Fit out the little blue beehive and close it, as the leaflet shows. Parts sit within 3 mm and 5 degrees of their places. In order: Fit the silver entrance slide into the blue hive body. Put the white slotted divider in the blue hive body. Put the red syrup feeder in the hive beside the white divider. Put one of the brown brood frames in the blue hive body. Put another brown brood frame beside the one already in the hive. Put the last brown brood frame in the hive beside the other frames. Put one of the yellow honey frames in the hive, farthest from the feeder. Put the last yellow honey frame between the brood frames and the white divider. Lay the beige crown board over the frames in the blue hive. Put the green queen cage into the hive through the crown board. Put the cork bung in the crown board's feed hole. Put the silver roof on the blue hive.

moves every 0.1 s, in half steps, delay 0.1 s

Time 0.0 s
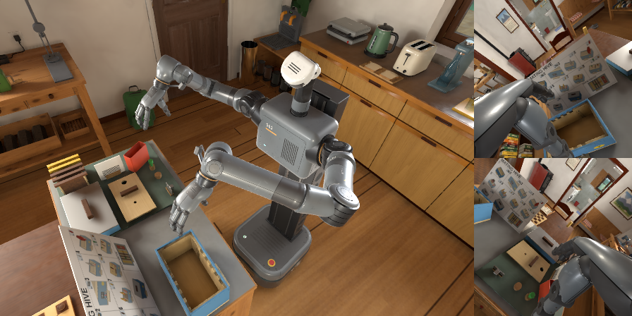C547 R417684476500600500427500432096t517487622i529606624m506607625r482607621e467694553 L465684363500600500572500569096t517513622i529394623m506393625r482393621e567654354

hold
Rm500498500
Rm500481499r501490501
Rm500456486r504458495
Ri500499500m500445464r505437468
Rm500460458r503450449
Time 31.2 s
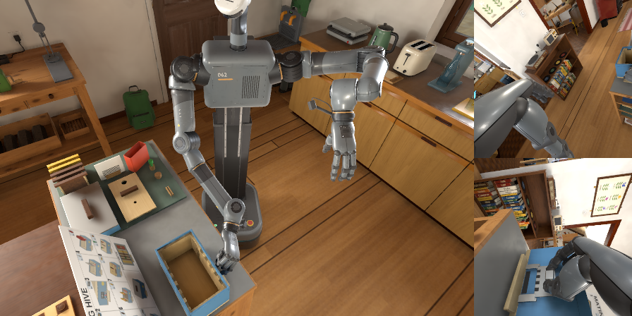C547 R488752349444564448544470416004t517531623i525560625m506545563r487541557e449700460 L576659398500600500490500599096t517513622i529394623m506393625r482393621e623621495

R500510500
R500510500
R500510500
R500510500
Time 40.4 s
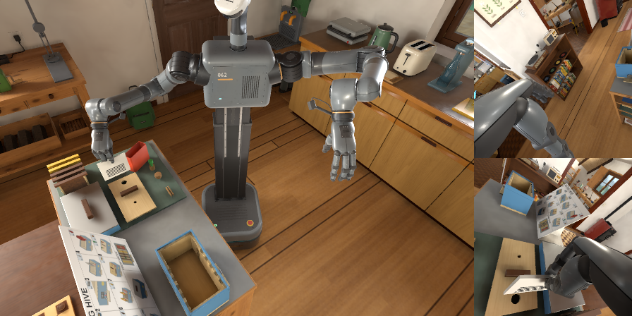C547 R371719448501600497505497400000t515535624i524550625m506545564r487542557e407692549 L576659398500600500490500599096t517513622i529394623m506393625r482393621e623621495

R570478427499504498500
R570480427499504498500
R570482427500506500500
R569484426500506500500
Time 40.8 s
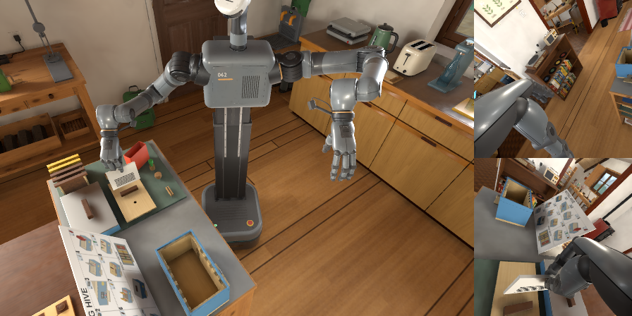C547 R386715431501600497501497400000t515535624i524550625m506545563r486543556e403695539 L576659398500600500490500599096t517513622i529394623m506393625r482393621e623621495

R570484424498506501500
R570484424498504501500
R569486426499504498500
R569486426499506498500e497516416
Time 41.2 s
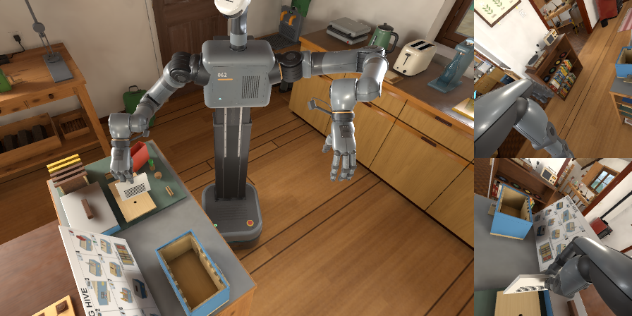C547 R402712414501600497498497400000t515535624i524550625m506545563r486543556e399698522 L576659398500600500490500599096t517513622i529394623m506393625r482393621e623621495

R569486426500506500500e502514412
R569486426500504500500
R569486426498504501500
R569486426497506500500
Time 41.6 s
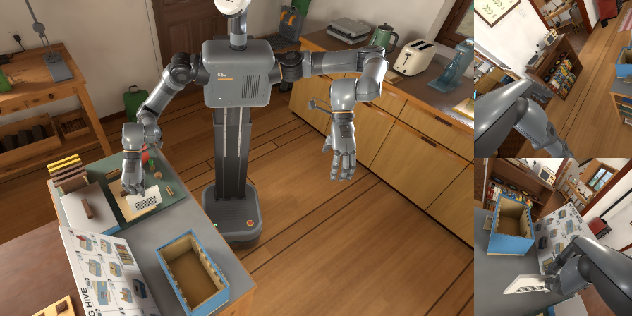C547 R417709397501600497494497400000t515535624i524550625m506545563r486543556e400700502 L576659398500600500490500599096t517513622i529394623m506393625r482393621e623620495

R570488427499506498500
R570490427500506500500
R569492426500506500500
R570494424499504498500
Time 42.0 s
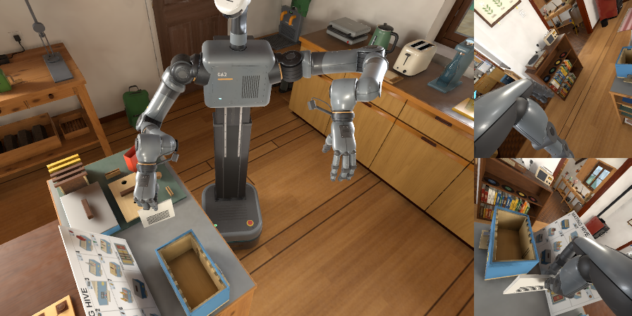C547 R432707381501600497489497401000t515535624i524550625m506545563r486543556e406700482 L576659398500600500490500599096t517513622i529394623m506393625r482393621e623620495

R570494424497504500500
R570494424497506500500
R567496427499506498500
R557502437500504500500
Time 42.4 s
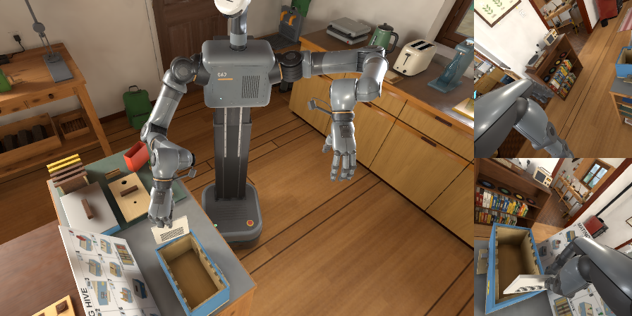C547 R446706366501600496485496401000t515535624i524550625m506545563r486543556e414697468 L576659398500600500490500599096t517513622i529394623m506393625r482393621e623620495

R546510451498504501500t505514496i500495498
R526518472
R510520490
R500512500499500498500
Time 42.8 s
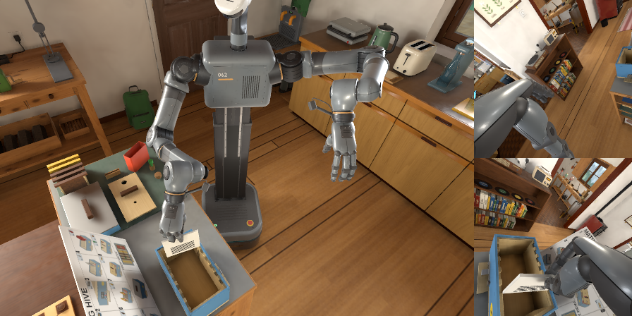C547 R455709356500600496483496402000t516535624i524550625m506545563r486543556e423694459 L576659397500600500490500599096t517513622i529394623m506393625r482393621e623620495

hold
hold
hold
Rr500499501
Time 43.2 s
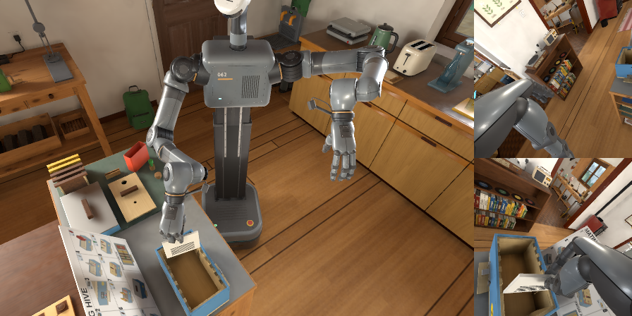C547 R455710356501600496483496402000t516535624i524550625m506545563r486543556e423694459 L576659398500600500490500599096t517513622i529394623m506393625r482393621e623620495

Rt503511497
hold
Rr500499500
Ri500496498
Rr500499500
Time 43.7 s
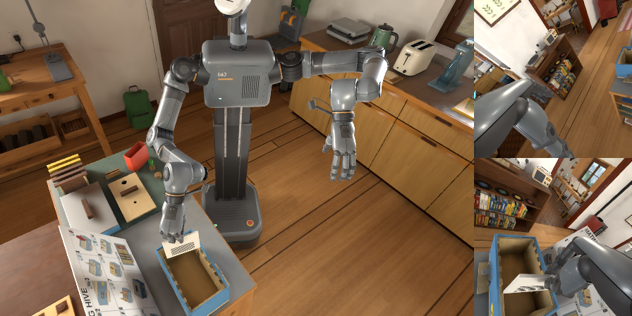C547 R455710356501600496483496402000t516534624i524550625m506545563r487541557e423694459 L576659397500600500490500599096t517513622i529394623m506393625r482393621e623621495

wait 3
R498508497503506500500
R495518494503508500500
R497526492503500500500
R498530494501488502500
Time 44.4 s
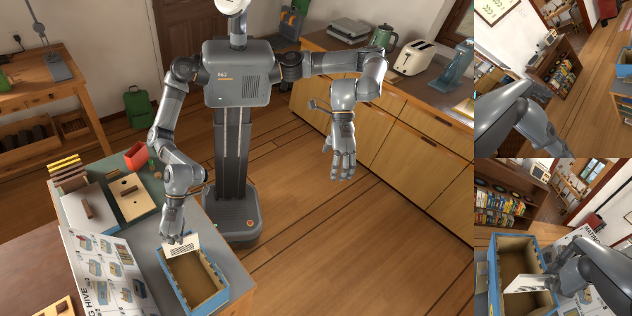C547 R454712356500600497480497402000t516534624i524550625m506545563r487541557e424694459 L576659398500600500490500599096t517513622i529394623m506393625r482393621e623620495

R500524497500476500500
R500514500499470498500
R498508501500470500500
R498506501500476500500
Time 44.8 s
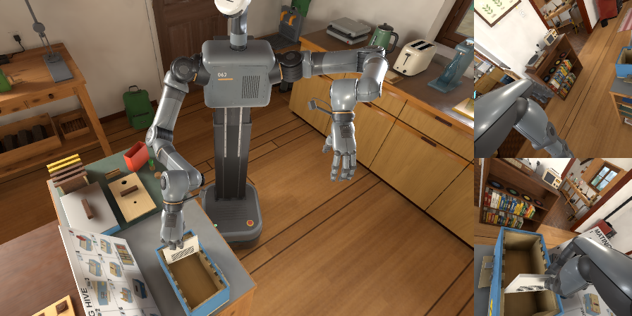C547 R454717355500600498498498400000t516534624i524550625m506545563r487541557e420694460 L576659398500600500490500599096t517513622i529394623m506393625r482393621e623620495

R500502500500488500500
hold
hold
hold
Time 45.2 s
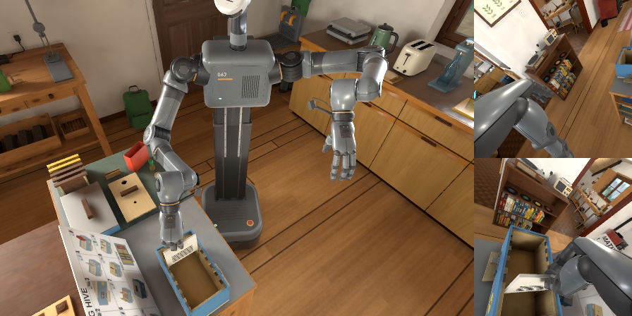C547 R454718355500600498507498400000t516534624i524550625m506545563r487541557e419694460 L576659398500600500490500599096t517513622i529394623m506393625r482393621e623620495

R500500500
R500504500
R502508499502498499500
R502510499
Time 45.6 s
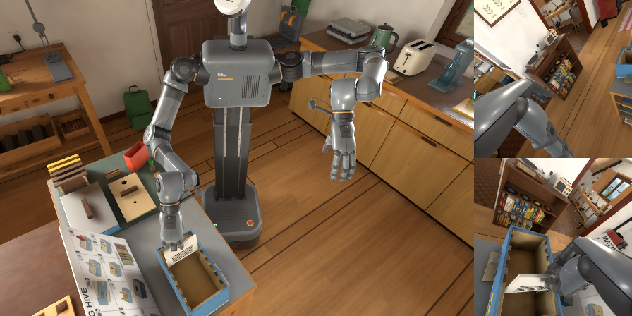C547 R454718355500600498507498400000t516534624i524550625m506545563r487541557e420694460 L576659398500600500490500599096t517513622i529394623m506393625r482393621e623620495

R500510500
R498512501
R500512500
R500510500
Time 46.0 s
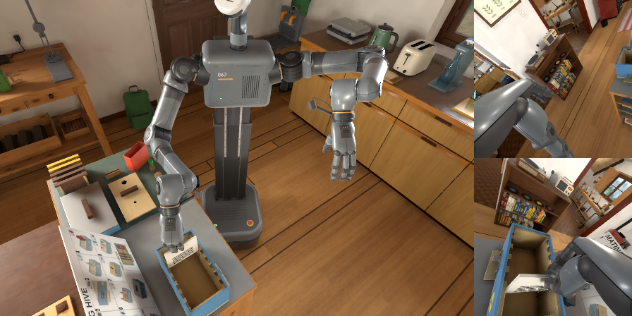C547 R454721355501600499507499400000t516535624i524550625m506545563r487541557e420694461 L576659398500600500490500599096t517513622i529394623m506393625r482393621e623621495

R500506500
hold
R501500502
hold
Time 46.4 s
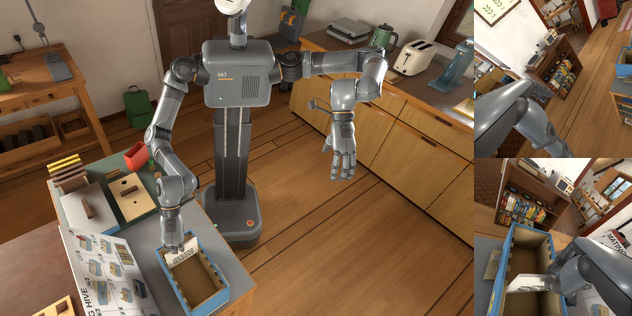C547 R454722355501600499507499400000t516535624i524550625m506545563r487541557e420695461 L576659397500600500490500599096t517513622i529394623m506393625r482393621e623620495

R498500501
R498506501
R498516501497500500500
R500536503
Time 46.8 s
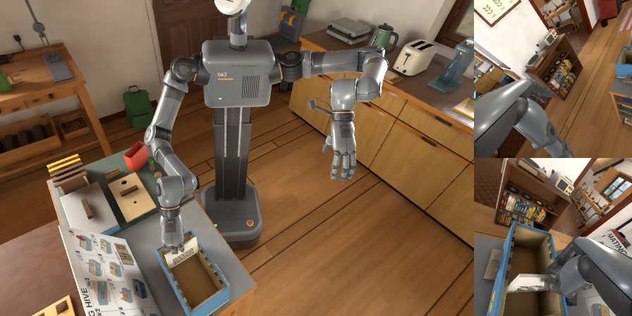C547 R454723355501600498507498400000t516535624i524550625m506545563r487541557e420695461 L576659398500600500490500599096t517513622i529394623m506393625r482393621e623620495

R498558501
R500564500
R500560500
R500544500
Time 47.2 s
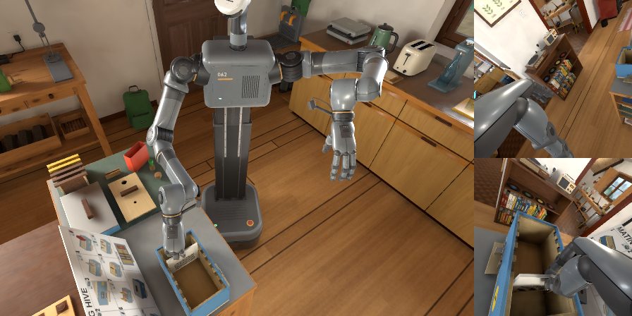C547 R454737355501600498507498400000t516535624i524550625m506545563r487541557e422698464 L576659398500600500490500599096t517513622i529394623m506393625r482393621e623620495

R500528500
R501514502
hold
R500500500500502500500
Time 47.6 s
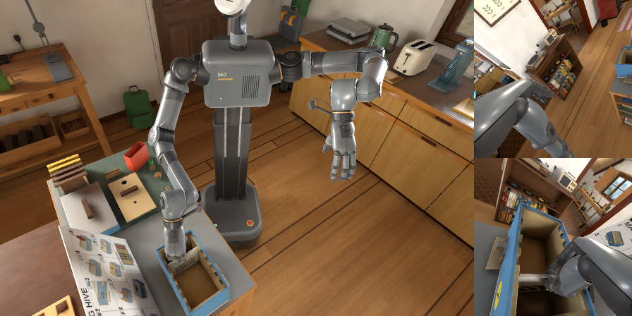C547 R454741355501600497507497400000t516535624i524550625m506545563r487541557e422699465 L576659398500600500490500599096t517513622i529394623m506393625r482393621e623620495

hold
Rt503511497i499493497r500499501
Rt502505499i500497499
R500498500t500499500i500501500r500501500
R498496501r500501499
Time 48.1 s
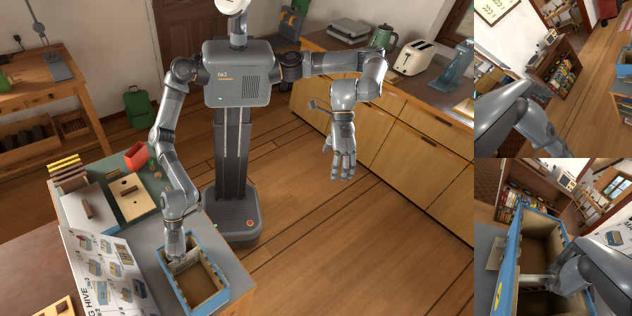C547 R454741355501600498507498400000t515533624i524550625m506545563r487540558e423699465 L576659398500600500490500599096t517513622i529394623m506393625r482393621e623621495

Rt500499500i500503501
R500496500t500499500i500504501
Rt501498500i501505501
R500488500t501492499i501514500m500499505r500499504
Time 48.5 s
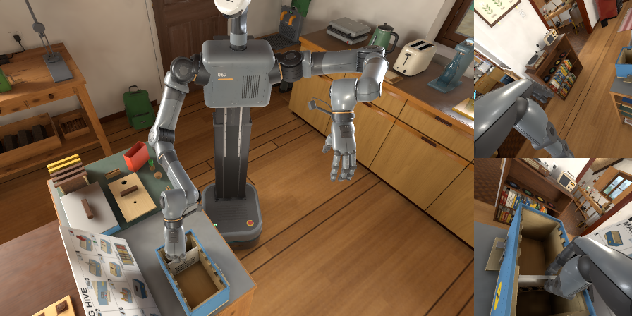C547 R454741355501600498507498400001t515531624i524551625m506545563r487541557e422699465 L576659398500600500490500599096t517513622i529394623m506393625r482393621e623621495

R498476501t501488499i502523499m500500506r500499505e488494497
R498460507500496500500t501485500i502521499m500500506r500500507
R492446516497492500500t501486500i502516500m500500506r500500506
R483452534496484501500t501492500i501508500
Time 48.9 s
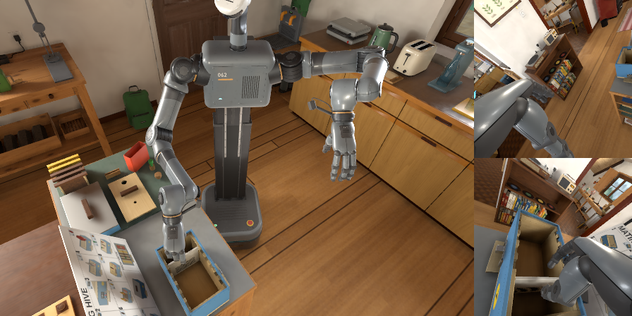C547 R454734356501600497509497400024t516518624i526573625m506545570r487540563e420698465 L576659397500600500490500599096t517513622i529394623m506393625r482393621e623621495

R472472552496472501500t500498500m500499504r500500502
R465488563496466501500t500502500i500501500r500500501
R462492568493466501500t500502500
R462496568493466501500
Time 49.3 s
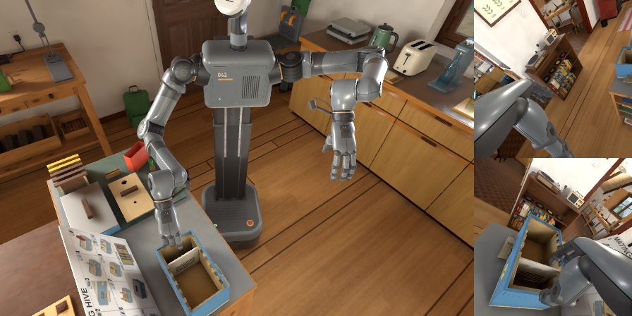C547 R446728369501600492532492406030t517514624i526578625m506544575r487540566e406698478 L576659398500600500490500599096t517513622i529394623m506393625r482393621e623621495

R463496567496464501500
R463496567496464501500
R462494568493464501500
R462496568493464501500
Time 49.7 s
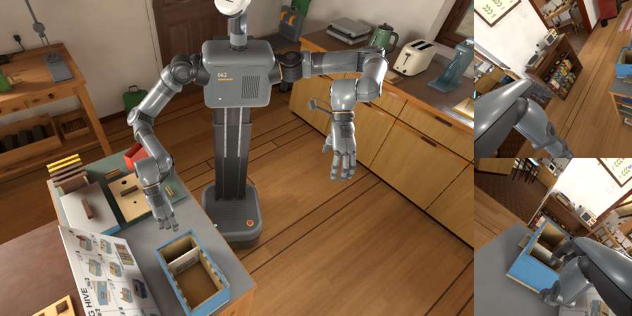C547 R438727384503599487556488418030t517514624i526578625m506544575r487540566e393693492 L576659397500600501490500599096t517513622i529394623m506393625r482393621e623621495

R462496568494464502500
R462496568496464501500
R462498568494464499500
R462500565493466501500
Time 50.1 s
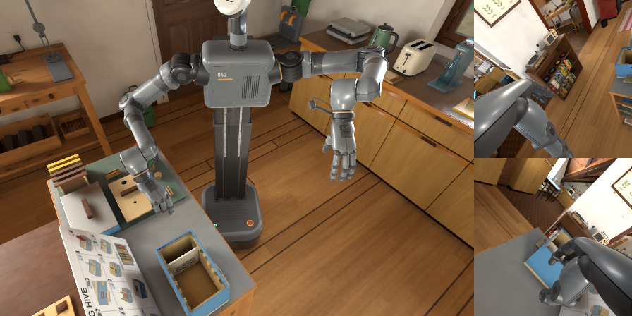C547 R430726399506598483576485437030t517514624i526578625m506544575r487540566e385684506 L576659398500600500490500599096t517513622i529394623m506393625r482393621e623621495

R462502565494466502500
R463500567494464502500
R461500566494464499500
R459502568494464499500
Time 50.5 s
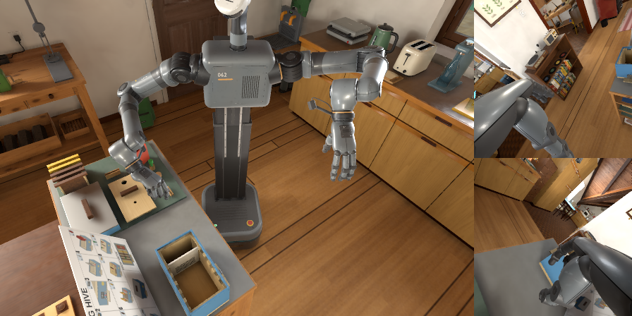C547 R423725411508598480589483457030t517514624i526578625m506544575r487540566e382680514 L576659398500600500490500599096t517513622i529394623m506393625r482393621e623621495

R459502568494464502500
R459502565494466502500
R459502565494466502500
R459502565494464502500
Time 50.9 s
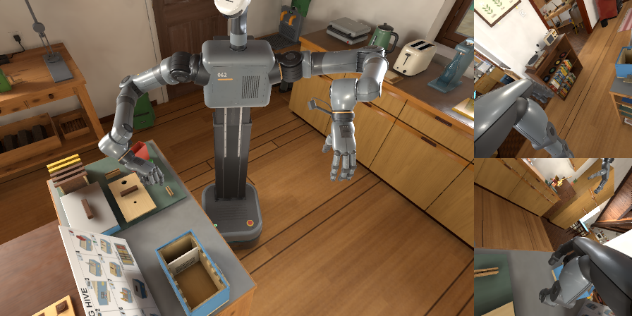C547 R414726428513596477598483487030t517514624i526578625m506544575r487540566e383677526 L576659398500600500490500599096t517513622i529394623m506393625r482393621e623621495

R459502568496464501500
R459504568494464499500
R458504566493466501500
R459504565494466502500
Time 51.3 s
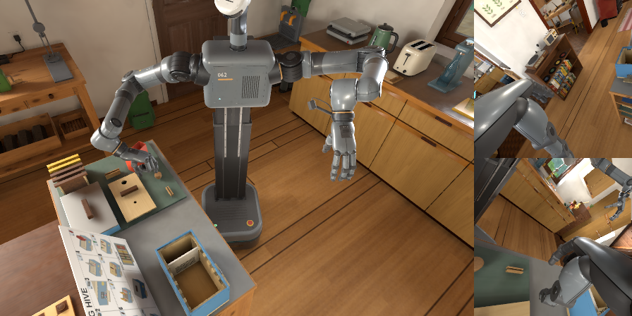C547 R407726441519595476598484511030t517514624i526578625m506544575r487540566e384676531 L576659398500600500490500599096t517513622i529394623m506393625r482393621e623621495

R461504566494464502500e499478524
R459506568494464502500
R459508568496466501500
R457510569496466501500
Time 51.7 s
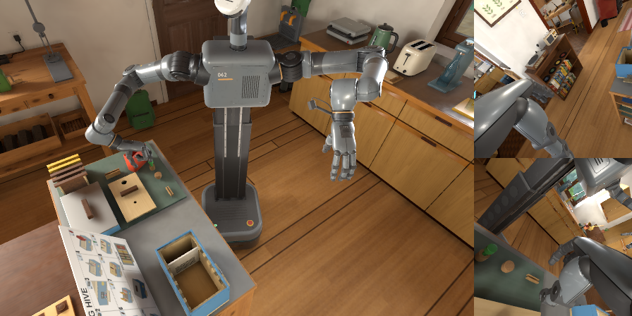C547 R398726456523594477592487538030t517514624i526578625m506544575r487540566e384672537 L576659398500600500490500599096t517513622i529394623m506393625r482393621e623621495

R458510566494466502500
R461510566494464502500
R461510566494464502500
R459508568494466502500e503476523
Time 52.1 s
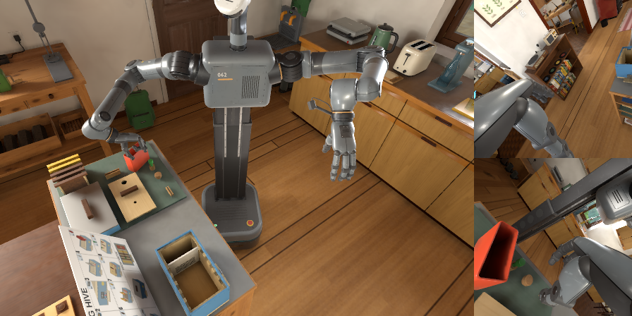C547 R390728471529593479578490562030t517514624i526578625m506544575r487540566e385669543 L576659398500600500490500599096t517513622i529394623m506393625r482393621e623621495

R459508568494466502500e504474525
R464512561494468502500e504478522
R468518553495472504500e506486518
R478520537497480502500
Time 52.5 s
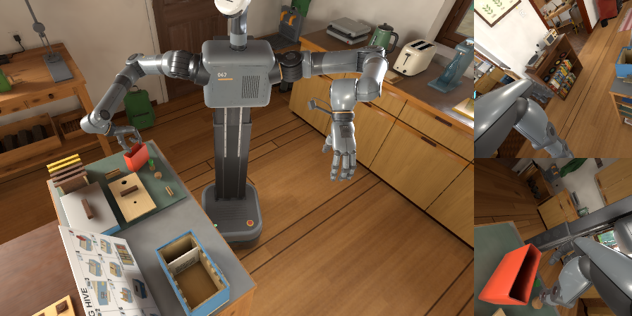C547 R381731486533593482558495581030t517514624i526578625m506544575r487540566e387663549 L576659398500600500490500599096t517513622i529394623m506393625r482393621e623621495

R489520519498490501500
R496514508500496500500
R498506501
hold
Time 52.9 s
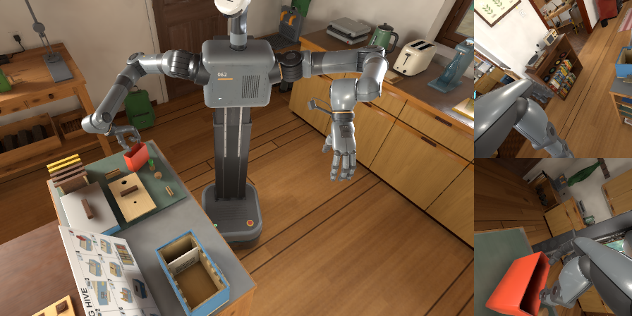C547 R379734489534593483554496584030t517514624i526578625m506544575r487540566e387663549 L576659398500600500490500599096t517513622i529394623m506393625r482393621e623620495

hold
R500502500
R500510500
R500520500
R500530500
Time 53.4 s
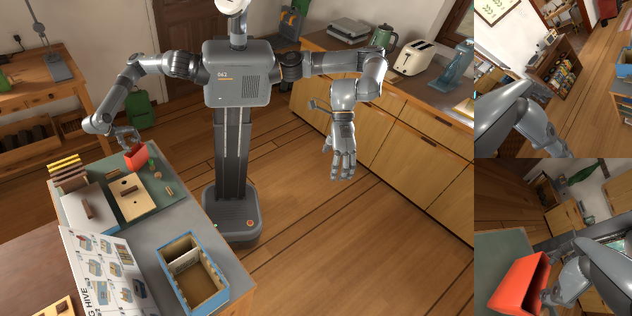C547 R379735489533593483554496584030t517514624i526578625m506544575r487540566e387664549 L576659398500600500490500599096t517513622i529394623m506393625r482393621e623620495

R500536500501502502500
R501532502
R500526500
R500520500
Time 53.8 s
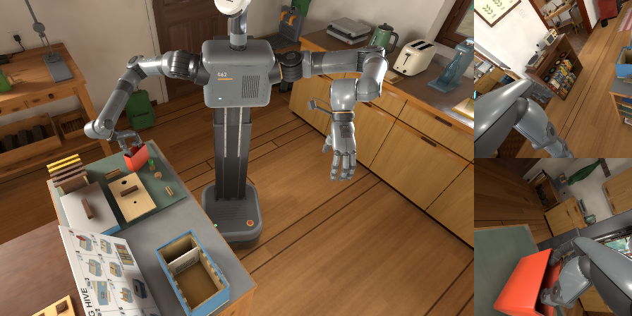C547 R380742489533593484555495584030t517514624i526578625m506544575r487540566e387666548 L576659398500600500490500599096t517513622i529394623m506393625r482393621e623620495

R500516500
R500508500
hold
hold
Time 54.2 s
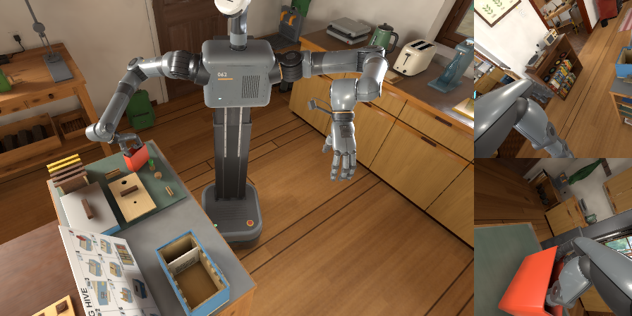C547 R380745489533593484555495584030t517514624i526578625m506544575r487540566e387668547 L576659398500600500490500599096t517513622i529394623m506393625r482393621e623620495

hold
Rt498490500i500506500
Rt499494501
Rt499494501i501506500
Rt499495501i500506500
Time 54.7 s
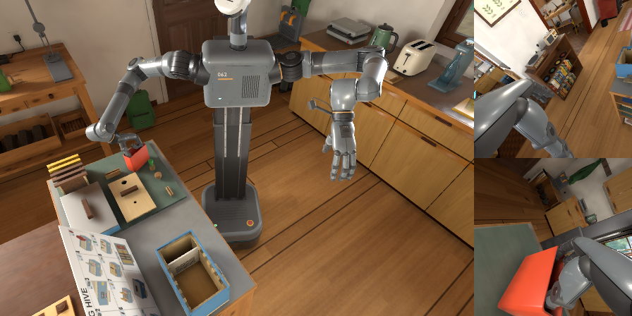C547 R380745489533593484555495584038t516508624i527583625m506544575r487540566e387668547 L576659398500600500490500599096t517513622i529394623m506393625r482393621e623620495

Rt499494500i501506500
Rt499492499i501506499
Rt499491499i501506500
Rt499489498i501506499
Rt498485496
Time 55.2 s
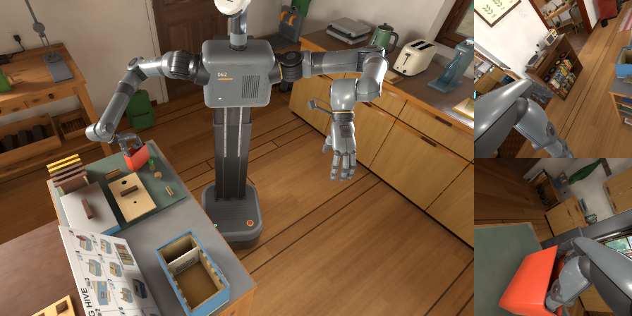C547 R380745489533593484555495584049t515501625i527589626m506544575r487540566e387668547 L576659398500600500490500599096t517513622i529394623m506393625r482393621e623620495

Ri501506499
Rt498486496i501506499
Rt498485496i501506499
R500498500
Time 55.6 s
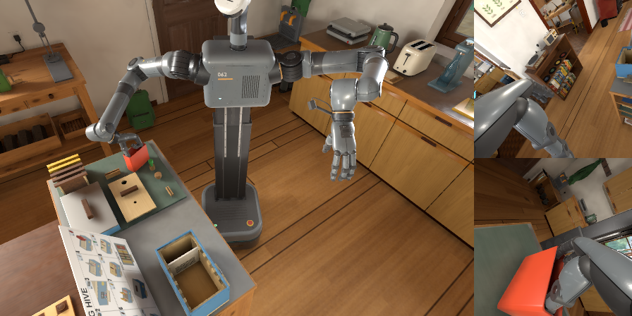C547 R380745489533593484555495584048t515499624i527585625m506544575r487540566e387668547 L576659398500600500490500599096t517513622i529394623m506393625r482393621e623620495

R500488500
R499472496
R498454478500502500500
R495440458e476470479
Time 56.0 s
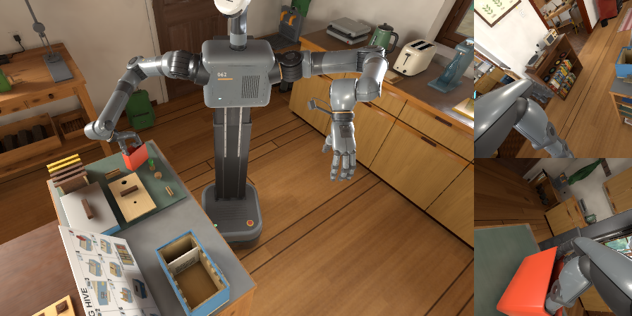C547 R379741488533593484555495583049t514497624i527583625m506544575r487540566e387667547 L576659398500600500490500599096t517513622i529394623m506393625r482393621e623620495

R492440435500504500500e461464454
R490444416502506499500e463472443
R491446408500508497500e460466427
R496448407499508498500e467468429
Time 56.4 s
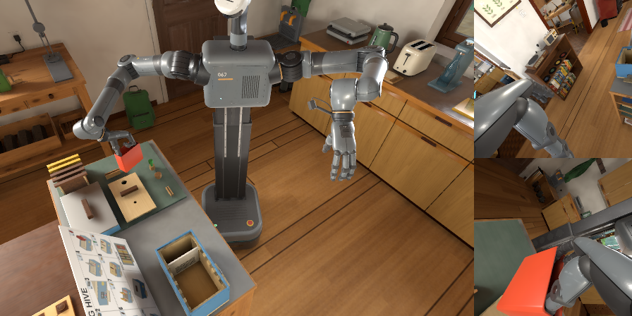C547 R378728472532593483558495581049t514497624i527583625m506544575r487540566e380661539 L576659398500600500490500599096t517513622i529394623m506393625r482393621e623621495

R512460412500508500500e474470431
R532472414500508500500e479468430
R547482415500510500500e486482437
R557488414500510500500e492496438
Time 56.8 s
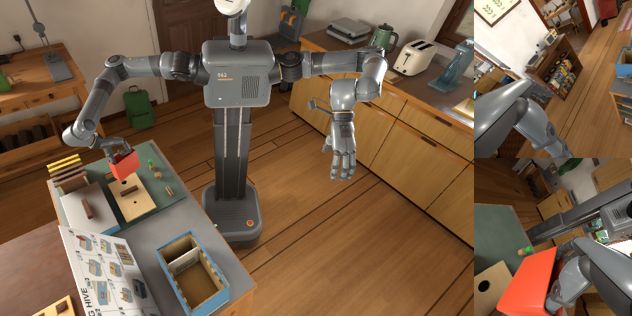C547 R382720452531593481563494578049t514497624i527583625m506544575r487540566e374653522 L576659398500600500490500599096t517513622i529394623m506393625r482393621e623621495

R563492415499510498500e496506440
R563492415499512498500e499510437
R565492414499512498500
R565492414499510498500
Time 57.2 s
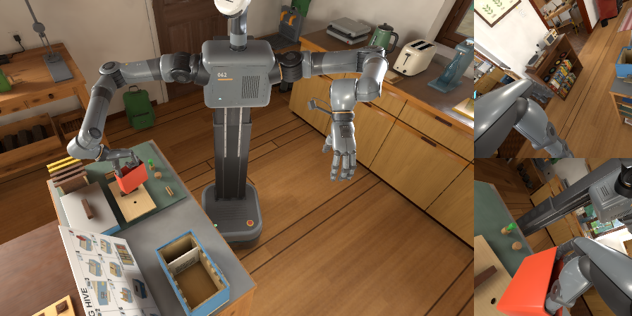C547 R397718431530593479570493571049t514497624i527583625m506544575r487540566e373654505 L576659398500600500490500599096t517513622i529394623m506393625r482393621e623621495

R565494414499510498500
R565494414499510498500
R566492415499510498500
R567490414500510500500
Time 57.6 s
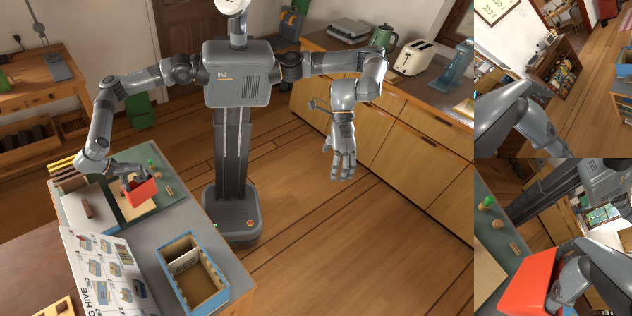C547 R411717411529593477575492566049t514497624i527583625m506544575r487540566e377663490 L576659398500600500490500599096t517513622i529394623m506393625r482393621e623621495

R567488417500510500500
R568486419499512498500
R570486417499512498500e538516429
R570486417499510498500
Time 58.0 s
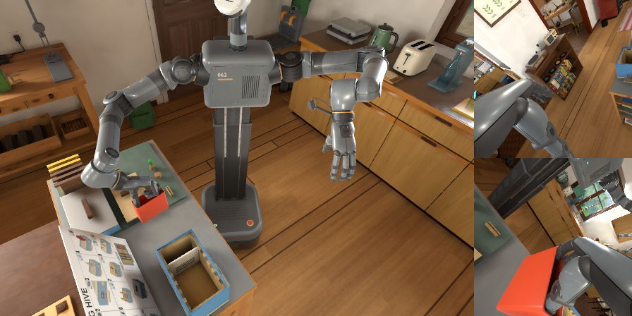C547 R426714393528593476580491559049t514497624i527583625m506544575r487540566e385668473 L576659398500600500490500599096t517513622i529394623m506393625r482393621e623621495

R568486419499510498500
R570486417499510498500
R570484417498510501500
R568486421498510501500
